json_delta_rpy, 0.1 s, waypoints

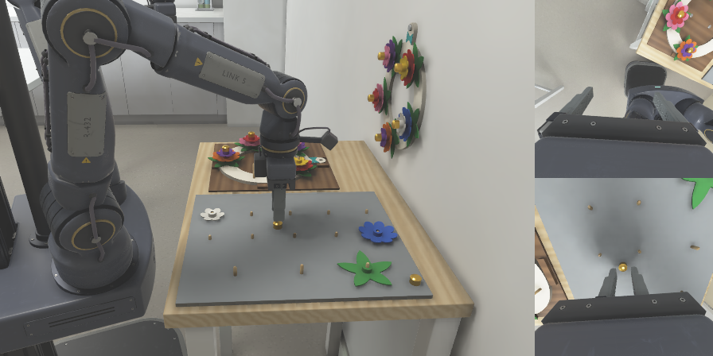R 399 -254 49, 0 0 -100, -31 -95 0, 26. L 299 278 252, 0 0 -100, 0 -100 0, 110. Base. Camera 127 -875 473, 33 82 -47, 93 -37 1

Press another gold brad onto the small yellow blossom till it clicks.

{"right": {"position": {"x": 0.1, "y": 0.2, "z": -2.2}, "rotation": {"roll": 0.0, "pitch": 0.2, "yaw": 0.4}}, "left": {"position": {"x": 0.2, "y": 0.7, "z": -0.3}, "rotation": {"roll": 0.0, "pitch": -0.1, "yaw": 0.0}}, "base": {"forward": 0.6, "left": 0.0, "turn_left": 0.0}}
